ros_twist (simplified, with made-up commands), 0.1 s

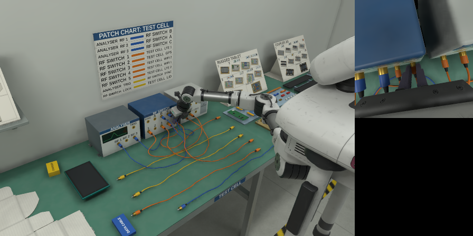R 938 -52 853, 43 0 -90, 1 -100 1, 13. Base. Camera -65 755 1666, 66 -54 -52, -62 -78 2

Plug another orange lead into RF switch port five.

twist: {linear: {x: -0.004, y: 0.002, z: 0.000}, angular: {x: 0.00, y: 0.00, z: 0.00}}
gripper: {position: 0.026}
cmd_vel: {linear: {x: 0.000, y: 0.000}, angular: {z: 0.00}}
